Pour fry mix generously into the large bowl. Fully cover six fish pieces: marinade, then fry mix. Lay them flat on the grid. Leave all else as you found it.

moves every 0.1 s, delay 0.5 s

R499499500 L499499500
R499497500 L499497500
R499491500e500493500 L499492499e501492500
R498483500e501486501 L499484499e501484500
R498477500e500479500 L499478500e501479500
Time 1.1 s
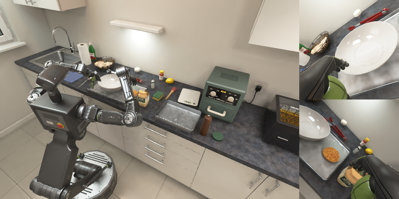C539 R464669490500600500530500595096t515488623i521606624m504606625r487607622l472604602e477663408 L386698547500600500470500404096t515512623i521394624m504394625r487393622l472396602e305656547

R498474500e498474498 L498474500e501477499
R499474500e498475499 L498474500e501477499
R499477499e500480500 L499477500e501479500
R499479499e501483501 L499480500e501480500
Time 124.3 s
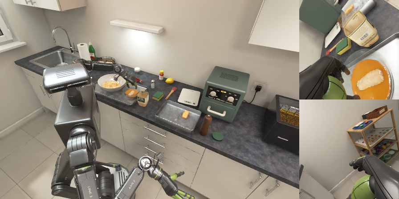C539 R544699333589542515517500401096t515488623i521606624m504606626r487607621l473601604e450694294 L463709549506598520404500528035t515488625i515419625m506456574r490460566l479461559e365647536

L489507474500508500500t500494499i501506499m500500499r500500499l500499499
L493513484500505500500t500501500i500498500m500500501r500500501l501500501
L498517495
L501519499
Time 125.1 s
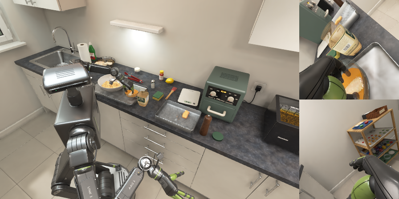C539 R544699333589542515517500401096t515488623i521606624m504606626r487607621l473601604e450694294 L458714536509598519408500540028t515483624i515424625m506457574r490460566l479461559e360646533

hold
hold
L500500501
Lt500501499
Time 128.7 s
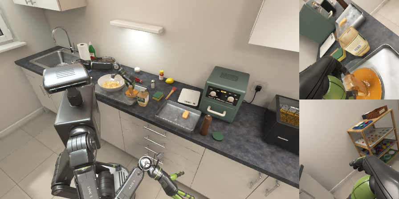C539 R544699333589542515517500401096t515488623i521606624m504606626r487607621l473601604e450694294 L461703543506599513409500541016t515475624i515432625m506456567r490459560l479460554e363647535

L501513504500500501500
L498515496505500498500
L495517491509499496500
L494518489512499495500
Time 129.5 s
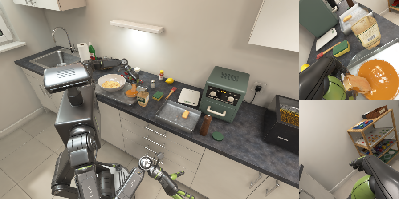C539 R544699333589543515517500401096t515488623i521606624m504606626r487607621l473601604e450694294 L467710556498600496409500541016t514475624i515432625m506456567r490458560l478460555e380653541

L496509491
L497507493r500500501
L498504496
hold
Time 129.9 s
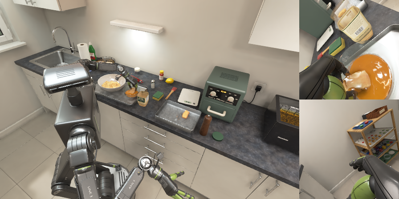C539 R544699333589542515517500401096t515488623i521606624m504606626r487607621l473601604e450694294 L465717551506599515409499541016t514474624i515432625m506456568r490458560l478460555e372649539

hold
hold
hold
hold
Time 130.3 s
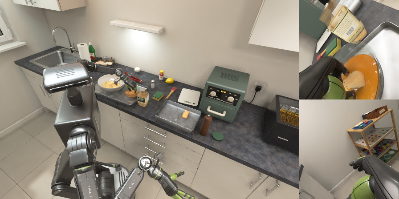C539 R544699333589542515517500401096t515488623i521606624m504606626r487607621l473601604e450693294 L464721548509598519409500540016t514474624i515432625m506456568r490459560l478460555e369649538

Lt501496499i500505499
Lt502501500i500500499m500500502r500501502l500500502
Lt502507500i500493500r500500502l501501504
Lt501509500i500491500m500500502r500500502l500501504
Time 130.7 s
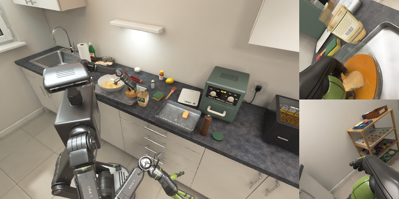C539 R544699333589542515517500401096t515488623i521606624m504606626r487607621l473601604e450693294 L463721548508598519409500540015t514474624i515432625m506456568r490458561l478460555e369649538

Lt501508500i500492500m500500502r500500502
Lm500500504r500500502
Li500498500m500500504r500500502
Lr500500502l501500501
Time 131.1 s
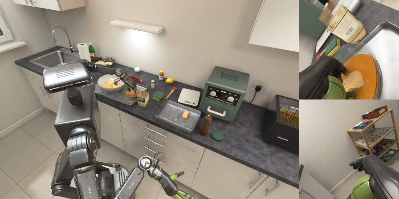C539 R544699333589542515517500401096t515488623i521606624m504606626r487607621l473601604e450693294 L463721548508598519409500540018t514476624i515430625m506456569r490459562l478460556e369649538

Lr500501501
Lr500501501
L500495500t499502500
L500486500
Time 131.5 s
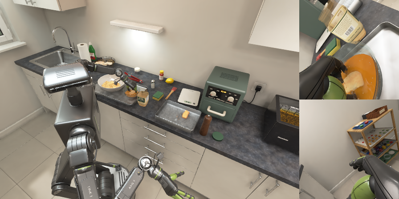C539 R544699333589542515517500401096t515488623i521606624m504606626r487607621l473601604e450693294 L463721548508598519409500540030t515484624i515421625m506456572r490459564l478461559e369649538

L500477500t500501500
L500473501t500499500
L501476501
L500487500
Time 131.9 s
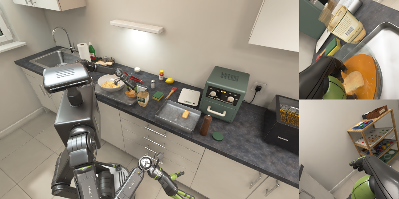C539 R544699333589542515517500401096t515488623i521606624m504606626r487607621l473601604e450693294 L463721548508598519409500540031t515484624i515421625m506456574r490460566l479461560e369649538

L500496500
hold
hold
hold
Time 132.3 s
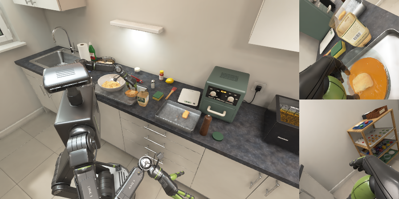C539 R544699333589542515517500401096t515488623i521606624m504606626r487607621l473601604e450693294 L464712548508598519409500540032t515485624i515421625m506456574r490460566l479461560e367648537

hold
L495500492500504500500t500503500i500498500
L490502485500508500500
L491508487500507500500i500498500
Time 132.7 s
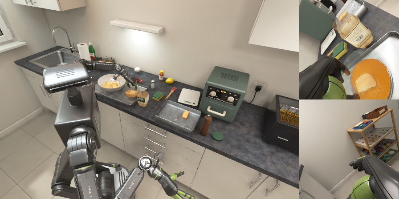C539 R544699333589542515517500401096t515488623i521606624m504606626r487607621l473601604e450693294 L464710548508598519409500540031t515485624i515421625m506456574r490460566l479461560e367648537

L495513492500504500500
L498516497
L500516499
L500516500
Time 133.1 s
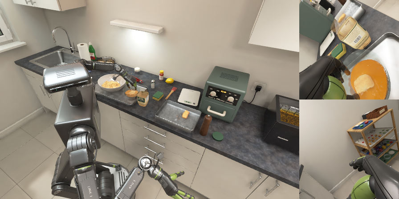C539 R544699333589543515517500401096t515488623i521606624m504606626r487607621l473601604e450693294 L462710546509598518410500544032t515486624i515420625m506456574r490460566l479461560e366648536

L500513500
L500507500
hold
hold
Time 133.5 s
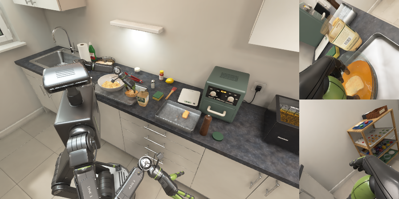C539 R544699333589542515517500401096t515488623i521606624m504606626r487607621l473601604e450693294 L460715543510598518413500549035t515487624i515419625m506456574r490460566l479461560e365648536

hold
hold
hold
L500503499t500491500i500508500
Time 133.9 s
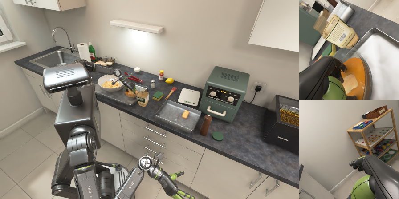C539 R544699333589542515517500401096t515488623i521606624m504606626r487607621l473601604e450693294 L461721543510598518413500549035t515487624i515419625m506456574r490460566l479461560e367648537

L500505499t500487500i500512500
L500506500t500488500i500512500
L500506500t501497500i500503500l500500499
Lt502491499i501508499m500500498r500500498l500500498
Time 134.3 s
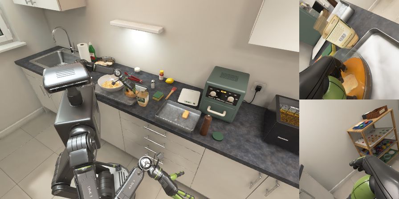C539 R544699333589542515517500401096t515488623i521606624m504606626r487607621l473601604e450693294 L461721543510598518413500549035t515487624i515419625m506456574r490460566l479461560e367648537

Lt503486497i502513497m500500497r500500497l500500497
Lm500500497
Lm500500497r500500497l501499497
Lt502488498i501510498m500500497r500500497
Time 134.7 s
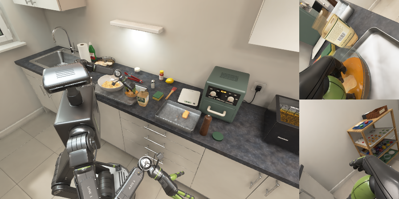C539 R544699333589542515517500401096t515488623i521606624m504606626r487607621l473601604e450693294 L461722543510598518413500549023t513480625i515427626m506456574r490460566l479461560e367648537

Lm500500497l501499498
Lm500500497r500500497l500500498
L499503500i501510498m500500497l500500498
L499496500m500500497r500500497l500500498
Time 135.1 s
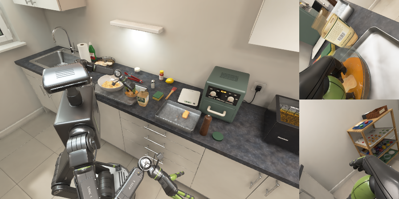C539 R544699333589542515517500401096t515488623i521606624m504606626r487607621l473601604e450693294 L461722543510598519413500549018t514477624i515431625m506456571r490460563l479461557e368649537

L499487499t503490498m500500497r500499498l500499498
L500476498t502492499i501509499m500500497
L499470497t501496499i501505499m500499498r499499499
L499467497m500499500r499498499
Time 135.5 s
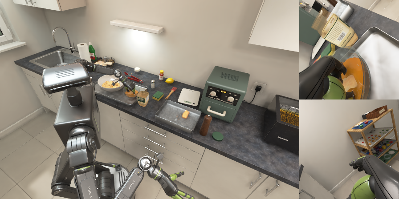C539 R544699333589542515517500401096t515488623i521606624m504606626r487607621l473601604e450693294 L461722543510598518413500549016t513474623i515431625m507456567r491460560l479460554e368649537

L498464497t500494499i501507499
L492460500500502500500t501491499i501509499
L484459506500504500500t501490498i501510498
L470469514500506500500t501489498i501512497m500500499r500499499e481504489
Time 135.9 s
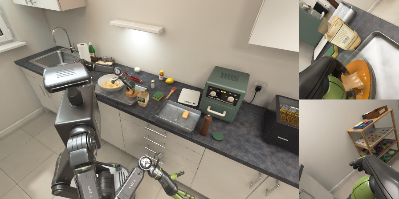C539 R544699333589543515517500401096t515488623i521606624m504606626r487607621l473601604e450693294 L461716543510598518413500549015t515474624i515431625m507456564r491459558l479459552e366648536

L459482520500509500500t501488497i502513496l500499499e478503486
L453493523500510500500e478503485
L452498524500510500500
L452500524500510500500i501511498
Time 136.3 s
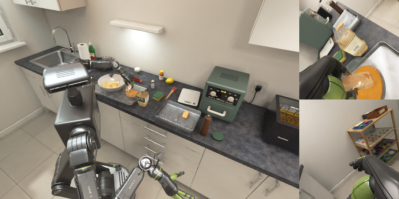C539 R544699333589542515517500401096t515488623i521606624m504606626r487607621l473601604e450693294 L458700543510598518414500551016t515474624i515431626m507455564r490458557l479459552e362647534

L452501524500510500500
L453502524500510501500
L455504523501509501500
L463516519501507501500t500489498i501512497
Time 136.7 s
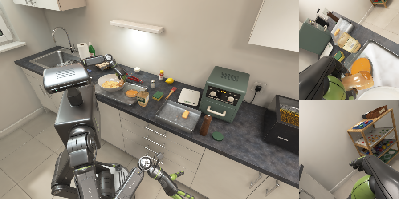C539 R544699333589542515517500401096t515488623i521606624m504606626r487607621l473601604e450694294 L440693552513598517421500561014t515473624i516433625m507455563r490457556l478458551e353648528

L473528514500505501500
L484537509500503501500
L494540506t501488497
L502537505i502512497
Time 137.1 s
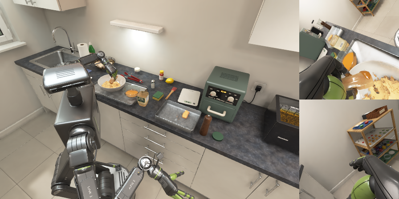C539 R544699333589542515517500401096t515488623i521606624m504606626r487607621l473601604e450694294 L419694563516598514431501573013t516473624i516433625m507455563r490457556l478458551e347649524

L508530506
L513521509t501488497
L517513512
L517506513t500490498i501510497
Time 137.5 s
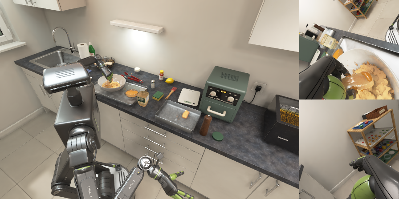C539 R544699333589542515517500401096t515488623i521606624m504606626r487607621l473601604e450694294 L408707569517598513436501577013t515472624i515433625m507455563r490457556l478458551e347652524

L515502512t500494499i500507498
L509499507t500496499i500505499m500500501r500501501l500501501
Li501506499m500500502r500501502l501501502
L500499499
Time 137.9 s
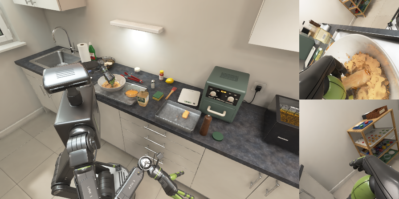C539 R544699333589542515517500401096t515488623i521606624m504606626r487607621l473601604e450694294 L412719572516598513436501577012t515472624i515434625m507455563r490457556l478458551e351655527

Lm500501502r500500502
hold
hold
Lm500500501
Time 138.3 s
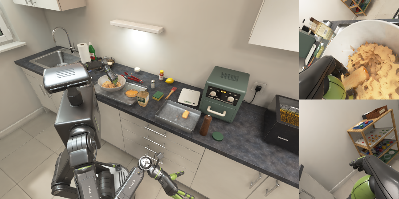C539 R544699333589542515517500401096t515488623i521606624m504606626r487607621l473601604e450694294 L417721577516598513436501577015t515473624i515432626m507455564r490458557l478458551e358656532

Ll500501501
Li501507498
Lt501500500i500501499m500500502r500500502l501501502
Lt500507500i500494500m500499504r500499503l501502503
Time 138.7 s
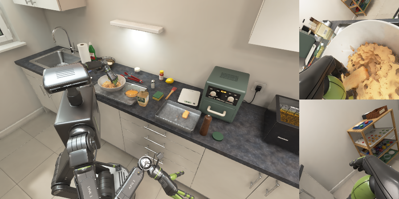C539 R544699333589542515517500401096t515488623i521606624m504606626r487607621l473601604e450694294 L417721577516598513436500577015t515473624i515432626m507456566r490458559l479459553e358656532

Lt500511500i500491500m500500504r500502506l501502503
Lt499510500i500492500m500500506l500502503
Lt500507500l500500502
Li500499500r500500502
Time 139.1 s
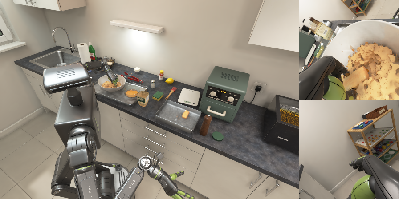C539 R544699333589542515517500401096t515488623i521606624m504606626r487607621l473601604e450694294 L417721577516598513436500577015t515474624i515431626m507456566r490458559l478460554e358656532

Ll500499501
Lt501500500
Lt500499500l500500501
L501498500l500500501
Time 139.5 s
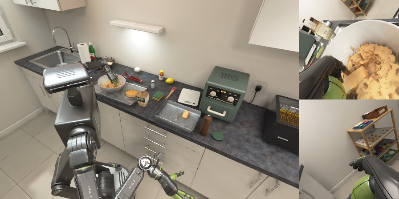C539 R544699333589542515517500401096t515488623i521606624m504606626r487607621l473601604e450694294 L417721577516598513436500577030t515484624i515422626m507456572r490460565l479462558e358656532

L503498501
L505499503
L506501504
L506503504
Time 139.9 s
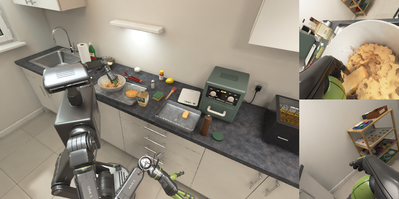C539 R544699333589542515517500401096t515488623i521606624m504606626r487607621l473601604e450694294 L417721577516598513436500577032t515486624i515422626m507456574r490459566l479461559e358656532

L505504503
L504504502
hold
L501504501500500500500
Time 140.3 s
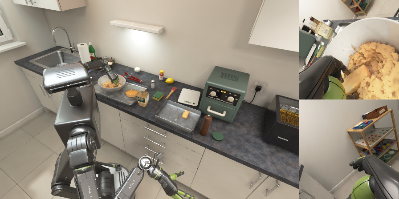C539 R544699333589542515517500401096t515488623i521606624m504606626r487607621l473601604e450694294 L418721578516598513436500577031t515485624i515422626m507456574r490459566l478461560e359656533

hold
hold
hold
hold
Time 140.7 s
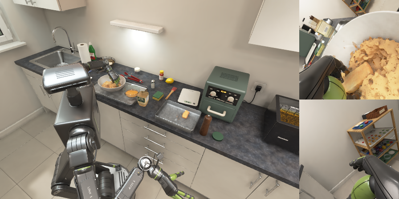C539 R544699333589542515517500401096t515488623i521606624m504606626r487607621l473601604e450694294 L420722579516598513436500577031t515485624i515422626m507456574r490459566l478461560e362656534

Lt500491501i500510500
Lt500488500i500512500
Li500513500
L501504500t501488500i500507500
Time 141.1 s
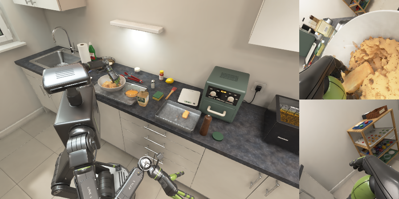C539 R544699333589542515517500401096t515488623i521606624m504606626r487607621l473601604e450694294 L420722579516598514436500577031t514485624i515422625m507456574r490459566l478461560e362656534

Lt502495499i501506499
Lt502489498i502512497m500500498r500500498l501499498
Lt503484496i503517495m500500497r500500497
Lt502483497i502516496l501500497
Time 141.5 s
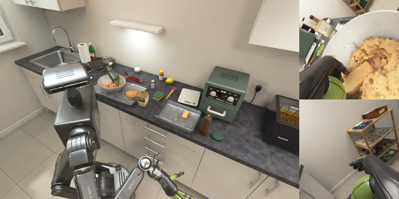C539 R544699333589542515517500401096t515488623i521606624m504606626r487607621l473601604e450694294 L420721579516598514436499577026t514483625i515428626m507456574r490459566l478461560e362656534

Lm500500497r500500497l501500497
Lm500500497r500500497
Lm500500497r500500497l500500498
Lm500500497r500500497l500500498
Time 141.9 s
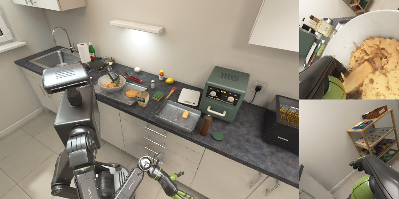C539 R544699333589542515517500401096t515488623i521606624m504606626r487607621l473601604e450694294 L420722579516598514436500577020t514480625i515434625m507456573r490459565l479461559e362656534

L501503499m500500497l500500498
Lm500500497r500500497l500499498
Lm500500497l500499498
Lm500500497r499499498
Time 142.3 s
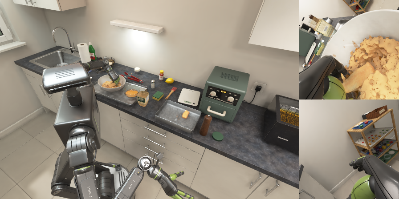C539 R544699333589542515517500401096t515488623i521606624m504606626r487607621l473601604e450694294 L420722580516598514436499577016t513479624i516439624m507456569r490460562l479461555e362656534

Lm500499498l500499499
Ll500499499
Lr500499499
L502499499498501501500t502486497i501508498l500499499
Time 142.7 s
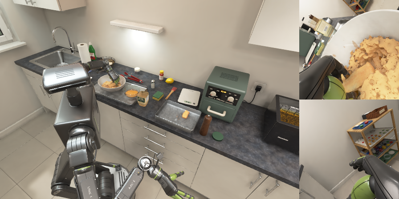C539 R544699333589542515517500401096t515488623i521606624m504606626r487607621l473601604e450694294 L420722580516598514436499577016t513479624i516439624m507456565r491460559l479460553e362656534

L503487499495501504500t502488498i501506499r500499499
L503472500492500508500t502491499i501505499r500498499
L504463501490500511500t502493499i501505499m499500501r500499500l500500501
L504460501490500511500t502494499i501505499m499501502r500500502l501501502
